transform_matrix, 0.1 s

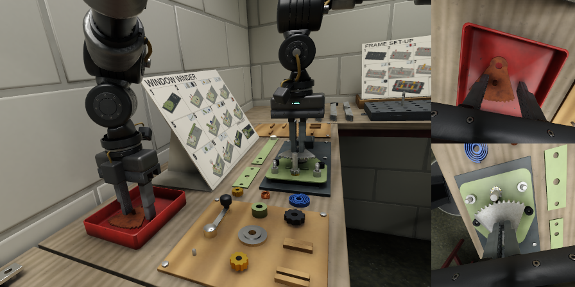R 417 8 932, 0 0 -100, 98 20 0, 6. L 626 320 880, 0 0 -100, -98 -20 0, 49. Base. Camera 236 549 1126, 59 -75 -29, -80 -59 -11
right matrix: -0.202 0.979 -0.002 0.417 0.979 0.202 -0.003 0.008 -0.002 -0.002 -1.000 0.932; gripper: 0.006
left matrix: 0.199 -0.980 -0.002 0.626 -0.980 -0.199 0.000 0.320 0.000 0.002 -1.000 0.880; gripper: 0.049
base: 0.000 0.000 0.000

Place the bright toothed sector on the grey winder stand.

right matrix: -0.202 0.979 -0.001 0.417 0.979 0.202 -0.002 0.008 -0.002 -0.002 -1.000 0.926; gripper: 0.000
left matrix: 0.197 -0.980 -0.002 0.626 -0.980 -0.197 0.001 0.320 -0.001 0.002 -1.000 0.880
